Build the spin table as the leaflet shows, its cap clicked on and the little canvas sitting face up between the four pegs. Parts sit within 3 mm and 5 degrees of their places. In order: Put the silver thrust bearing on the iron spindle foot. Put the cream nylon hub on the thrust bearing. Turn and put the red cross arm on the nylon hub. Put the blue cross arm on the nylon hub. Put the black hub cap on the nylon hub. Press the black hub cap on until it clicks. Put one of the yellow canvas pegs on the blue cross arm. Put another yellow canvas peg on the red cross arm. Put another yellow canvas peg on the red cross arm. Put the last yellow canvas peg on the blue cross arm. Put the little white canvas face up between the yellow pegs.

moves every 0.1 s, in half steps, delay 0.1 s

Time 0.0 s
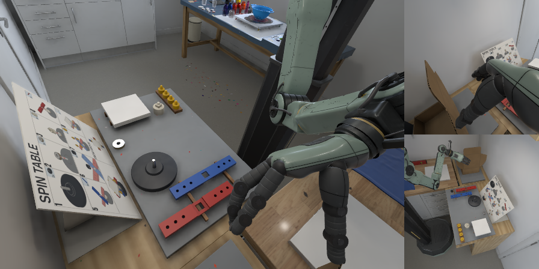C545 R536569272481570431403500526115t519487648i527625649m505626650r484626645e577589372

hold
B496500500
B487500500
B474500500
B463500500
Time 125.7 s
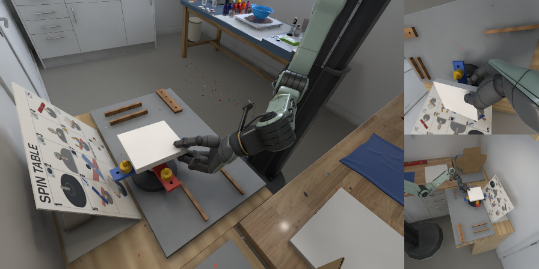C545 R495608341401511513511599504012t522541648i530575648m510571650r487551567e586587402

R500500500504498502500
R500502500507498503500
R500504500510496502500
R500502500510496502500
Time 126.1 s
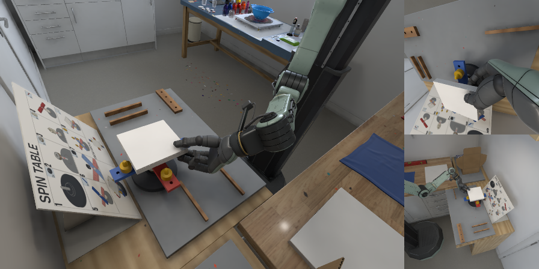C545 R495608341401509512510599507012t522541648i530575648m510571650r487551567e587587402

R500502500509496504500
R500502500507498503500
hold
hold
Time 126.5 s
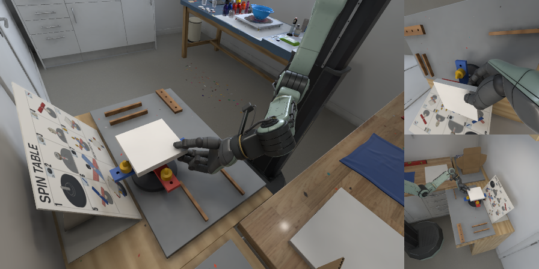C545 R495609341401507510508599514012t522541648i530575648m510571650r487551567e587587402

Rt494526489m497482491
R502500501500498500500
R502504501499498502500
R502506501
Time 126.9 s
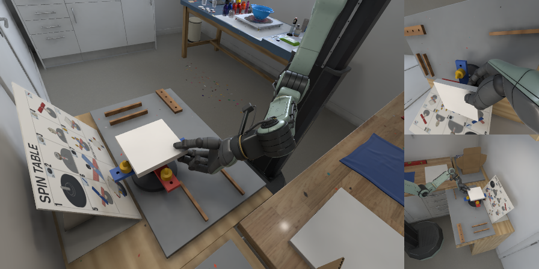C545 R495609341401507509508599514012t520541648i530575648m507571650r487551567e587587402

R500508500
R500510500
R500510500
R500510500
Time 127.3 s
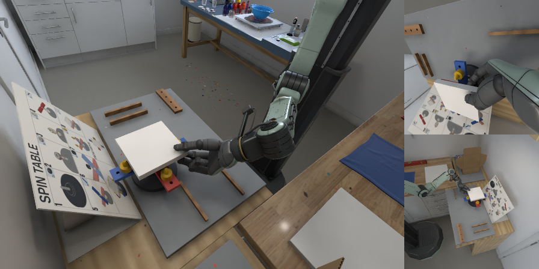C545 R495611341401506509507599514012t520541648i530575648m507571650r487551567e587587403

R500510500
R500510500
R500508500
R500508500
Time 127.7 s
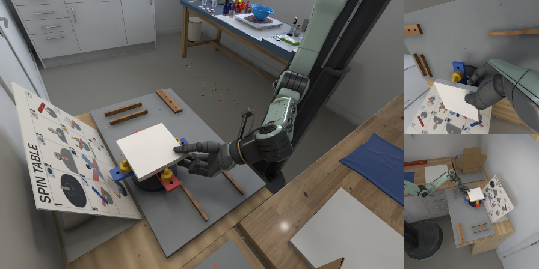C545 R495613341401506509507599514012t520541648i530575648m507570650r487551567e588587403

R500510500
R501510503
R501508503
R500504500
